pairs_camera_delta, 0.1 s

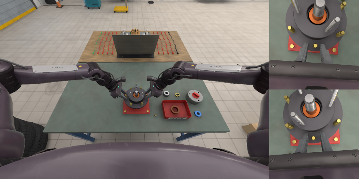R 85 38 675, -50 50 71, -2 -82 57, 30. L -69 42 677, 48 49 73, 2 82 -57, 30. Base. Head 0 55. Camera 683, 0 -57 -82

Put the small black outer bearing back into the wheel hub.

R: position x=+0 y=-21 z=-30 | L: position x=-34 y=-10 z=-14 rotation rx=-0.1 ry=-4.8 rz=+2.7 | base forward=+0 left=+0 turn_left=+0.0 | head pan=+0.1 tilt=+0.0
